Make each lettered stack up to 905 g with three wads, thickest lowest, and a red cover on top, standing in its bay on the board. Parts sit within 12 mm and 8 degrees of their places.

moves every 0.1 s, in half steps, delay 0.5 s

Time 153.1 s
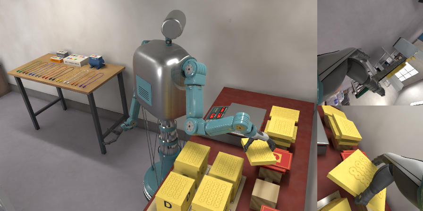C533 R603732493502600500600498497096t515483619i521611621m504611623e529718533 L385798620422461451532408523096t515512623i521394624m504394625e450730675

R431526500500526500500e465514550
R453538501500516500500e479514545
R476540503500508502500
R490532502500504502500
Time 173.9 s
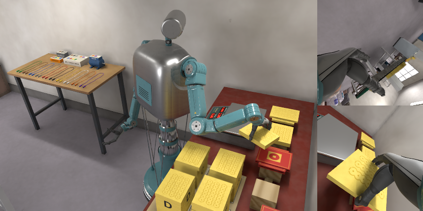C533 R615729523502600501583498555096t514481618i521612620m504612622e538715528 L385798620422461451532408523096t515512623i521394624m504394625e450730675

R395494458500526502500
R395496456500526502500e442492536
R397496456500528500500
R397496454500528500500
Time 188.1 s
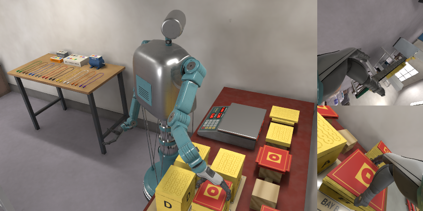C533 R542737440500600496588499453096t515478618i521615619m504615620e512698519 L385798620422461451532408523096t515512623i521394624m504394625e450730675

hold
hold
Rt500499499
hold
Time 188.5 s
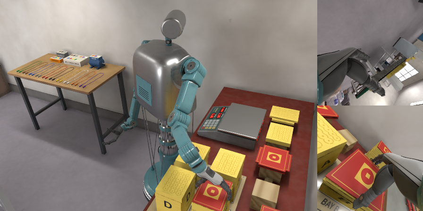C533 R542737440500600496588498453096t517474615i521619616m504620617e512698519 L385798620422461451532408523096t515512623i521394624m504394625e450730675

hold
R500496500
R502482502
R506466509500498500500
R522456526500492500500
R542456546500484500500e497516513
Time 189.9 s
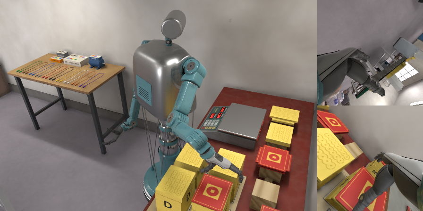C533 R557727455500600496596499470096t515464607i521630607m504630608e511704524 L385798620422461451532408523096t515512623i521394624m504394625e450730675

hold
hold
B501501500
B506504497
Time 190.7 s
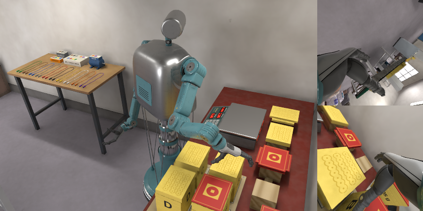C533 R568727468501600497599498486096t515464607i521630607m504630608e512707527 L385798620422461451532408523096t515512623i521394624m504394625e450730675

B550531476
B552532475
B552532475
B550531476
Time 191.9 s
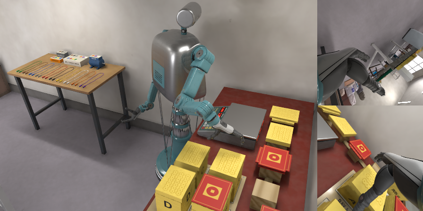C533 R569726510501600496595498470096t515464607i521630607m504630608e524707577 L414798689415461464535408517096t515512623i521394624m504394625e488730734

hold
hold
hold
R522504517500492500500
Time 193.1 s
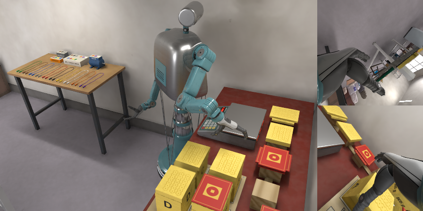C533 R580728520501600496598498481096t515464607i521630607m504630608e528711581 L416798692415461465535408517096t515512623i521394624m504394625e489730736

R587514569502470499500
R587516567502472499500
R587516567502472499500
R587514567499470498500
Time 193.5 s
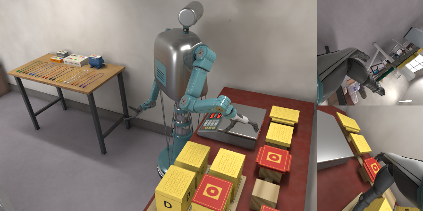C533 R598732534501600497600499503096t515464607i521630607m504630608e535715581 L416798692415461465535408517096t515512623i521394624m504394625e489730736

R585516568499470498500
R585516568502472499500e564506494
R587516567502472499500e569504496
R587514569502470499500
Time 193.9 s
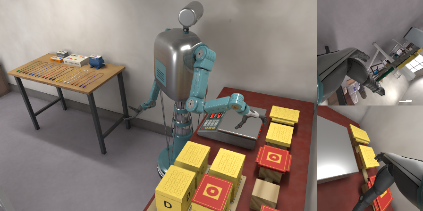C533 R617735549502600498597499524096t515464607i521630607m504630608e544717579 L416798692415461465535408517096t515512623i521394624m504394625e489730736

R587514567500470500500
R587516567500472500500
R587516567501472497500
R587514567501472497500
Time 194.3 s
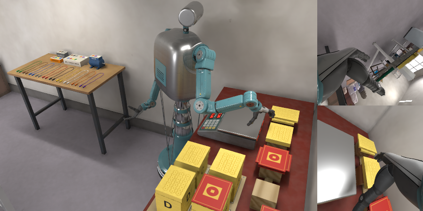C533 R633738562502600498591499542096t515464607i521630607m504630608e553718578 L416798692415461465535408517096t515512623i521394624m504394625e489731736

R587514569500470500500
R587516569500470500500e594480525
R585516568501472497500e594480536
R579516564501474497500e588478543
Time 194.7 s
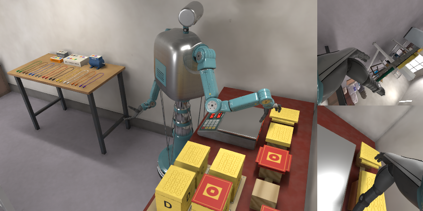C533 R654742578502600499578499563096t515464607i521630607m504630608e574715577 L416798692415461465535408517096t515512623i521394624m504394625e489730736

R571516556502476499500
R555526543502482499500
R538536530499488498500
R520538518499494498500
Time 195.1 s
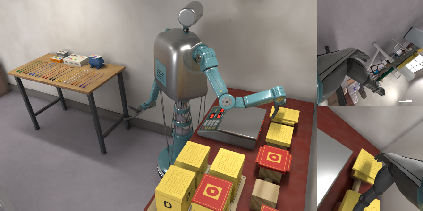C533 R671745591501600499564500577096t515464607i521630607m504630608e589712579 L416798692415461465535408517096t515512623i521394624m504394625e489730736

R510530509
R505516502500498500500
hold
hold
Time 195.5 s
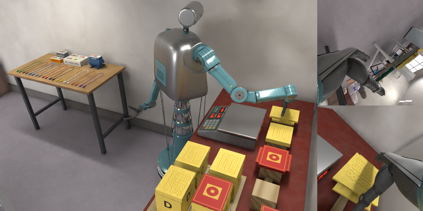C533 R686749602502600501550499587096t515464607i521630607m504630608e606706588 L416798692415461465535408517096t515512623i521394624m504394625e489730736

hold
hold
R498510501500502500500t500503503i500497503m500497503
R496518501t500509507i500492507m500492507
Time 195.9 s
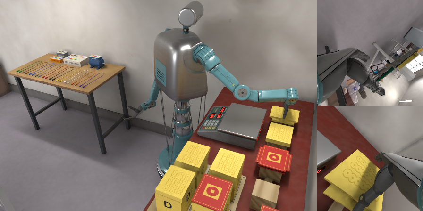C533 R689756605502600500547499588096t515464607i521630607m504630608e610705592 L416798692415461465535408517096t515512623i521394624m504394625e489730736

R496518501501502497500t500512510i500489510m500488510
R498510501t501510508i500488509m500488509
R500504500500500500500t501508505i500487509m500488509
Rt501497499i500493504m500496503
R500504500t500497497i500497501m500501498
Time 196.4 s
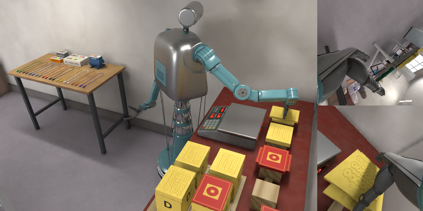C533 R689756605502600500547499588096t515464607i521629607m504630609e610705592 L416798692415461465535408517096t515512623i521394624m504394625e489730736

Rt499500499i500497500
Rt499503500i500499499m500501498
Rt500508504i500496502m500496502
hold
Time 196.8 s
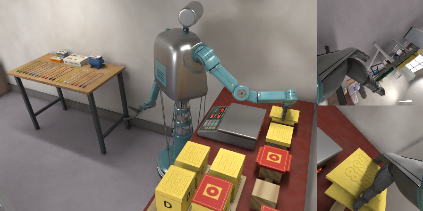C533 R688758605503600501548498588096t515474615i521617618m504617621e609706593 L416798692415461465535408517096t515512623i521394624m504394625e489730736

Rt500505503
Ri500495503
hold
hold
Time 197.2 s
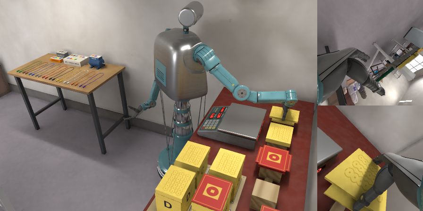C533 R688759605503600500548498588096t515473614i521616618m504617618e609706593 L416798692415461465535408517096t515512623i521394624m504394625e489730736

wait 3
R499482498t500505502i500493503m500495503
R493462494498502501500
R479444480500508500500
R462438463500516500500
R443448443500522500500
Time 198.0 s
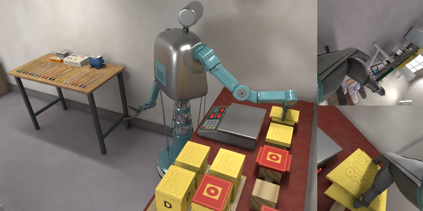C533 R688759605503600501548498588096t515476616i521616619m504616620e609706593 L416798692415461465535408517096t515512623i521394624m504394625e489730736

R428466427500526500500
R420478422503530501500
R419482420501530502500e413520470
R420484422500530500500
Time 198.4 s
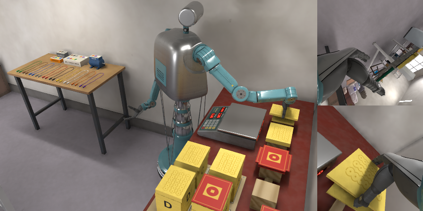C533 R685750602503600500551498586096t515478617i522614620m504614622e603708586 L416798692415461465535408517096t515512623i521394624m504394625e489730736

R420484422500530500500
R417484421501530502500
R417484421501530502500
R419484420499530503500
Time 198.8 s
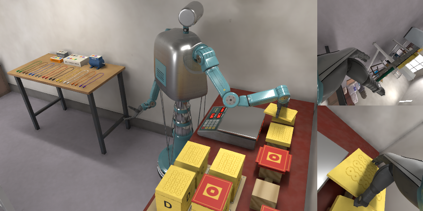C533 R672743589503600500565498576096t515479618i522614620m504613622e589710578 L416798692415461465535408517096t515512623i521394624m504394625e489730736

R419484420499532503500
R420484422500532500500
R420484422500530500500
R419484420500530500500
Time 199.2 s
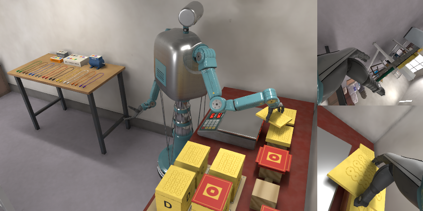C533 R652739570503600500582497557096t515479618i522613620m504613622e567714574 L416798692415461465535408517096t515512623i521394624m504394625e489730736

R419484420501530502500e460496503
R420484422501530502500
R420486422498530501500
R419486420498530501500
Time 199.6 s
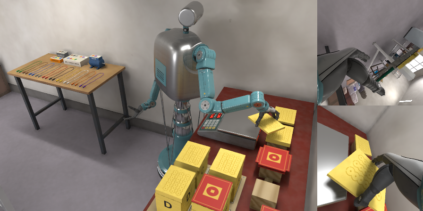C533 R635735553503600499593497536096t515479618i522613620m504613622e554714574 L416798692415461465535408517096t515512623i521394624m504394625e489730736

R419490420500530500500
R419494420500530500500t499503501
R419496420499532503500
R419496420499532503500
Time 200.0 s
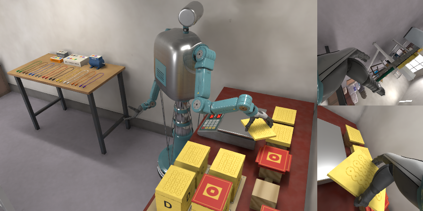C533 R620732538503600499598497517096t515479618i522613620m504613622e548713575 L416798692415461465535408517096t515512623i521394624m504394625e489730736

R419498420498532501500
R419498420498530501500
R420500422498530501500
R426502426500528500500
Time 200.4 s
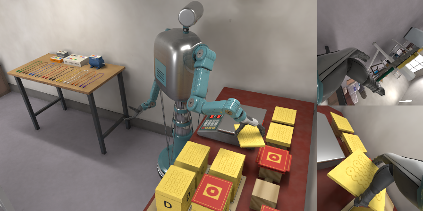C533 R602730521503600499600497495096t515479618i522613620m504613622e540710573 L416798692415461465535408517096t515512623i521394624m504394625e489730736

R433508434500526500500
R450524451498520501500
R466540468498514501500
R483540483
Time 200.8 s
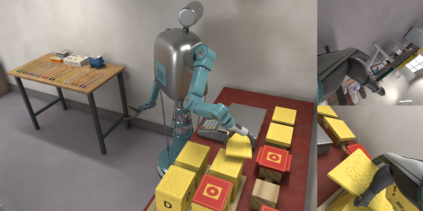C533 R582729501502600498595498469096t515479618i522613620m504613622e535703570 L416798692415461465535408517096t515512623i521394624m504394625e489730736

R494532491
R499520498
hold
hold
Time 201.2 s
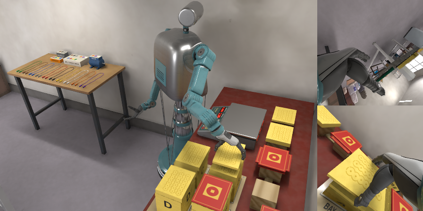C533 R569733489502600498589497454096t515479618i522613620m504613622e534700567 L416798692415461465535408517096t515512623i521394624m504394625e489730736

hold
Rt500502501i500498501m500499500
Rt499500500i500499500m500500501
Rt497499499i500501499m500501499
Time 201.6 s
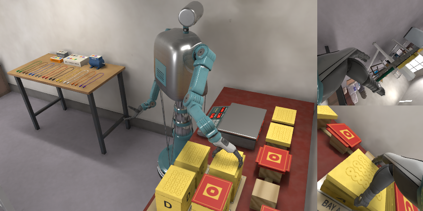C533 R568739487502600497588497452096t515479618i522613620m504613622e535700567 L416798692415461465535408517096t515512623i521394624m504394625e489730736

Rt500498499i500502499m500502499
Rt500498499i500502499m500502498
Rt502497498i500503498m500503498
Rt500492495i500509493m500509493
Rt500488490i499512490m500512490
Rt500490492i499512490
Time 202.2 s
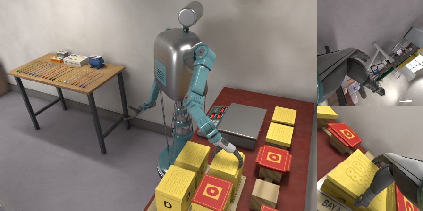C533 R568739488502600497588497452096t513478617i522615619m504614621e535700567 L416798692415461465535408517096t515512623i521394624m504394625e489730736

Rt501495495m500508493
Rt501498498i500503497
hold
hold
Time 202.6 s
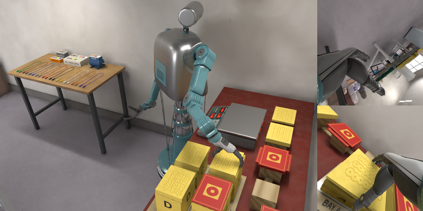C533 R568739488502600497588497452096t514469612i522623613m504623615e535700567 L416798692415461465535408517096t515512623i521394624m504394625e489730736

R500498500
R500488500
R496472501e499498498
R480462510
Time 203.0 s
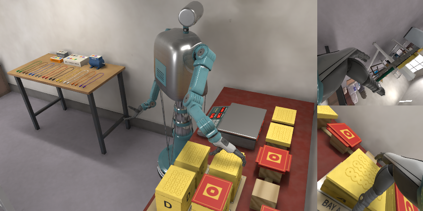C533 R568739488502600497588497452096t515464607i521630607m504631608e535700567 L416798692415461465535408517096t515512623i521394624m504394625e489730736

R456458524
R429466539
R410484549503500501500
R401498554
R399500555
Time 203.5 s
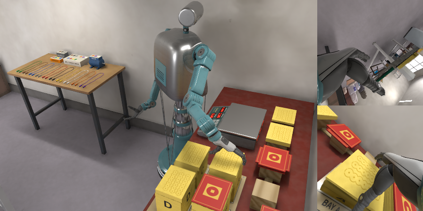C533 R568736488502600497588497452096t515463606i521630607m504631608e535700567 L416798692415461465535408517096t515512623i521394624m504394625e489730736

R406510550502500499500
R418528543
R440544532
R464554518503500501500
